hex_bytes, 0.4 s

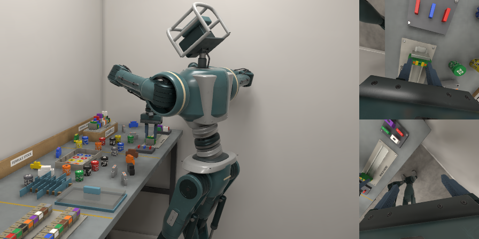R 85 376 2040, -1 100 -1, 71 1 71, 110. L -131 527 1844, 0 100 -2, -98 0 20, 35. Base. Camera 1457, 1 23 97, 100 -4 0

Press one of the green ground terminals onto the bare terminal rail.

8008008008008008000007FC7FC8BE800800800CCA800800800
